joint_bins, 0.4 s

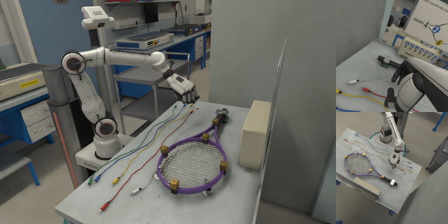R joints -50 -20 123 -47 58 59, 410 316 102, 3 21 -98, 100 -8 1, 10, tips 24 44 155, 25 88 157, 9 62 105, -14 57 94, -30 55 85. Torso joints 288. Base. Camera 870 -755 619, -43 79 -44, 89 46 -5

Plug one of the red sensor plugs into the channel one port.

118 139 142 126 92 169 16 128 130 129 128 129 129 128 128 128 127 128 128 129 128 128 128 128 128 128
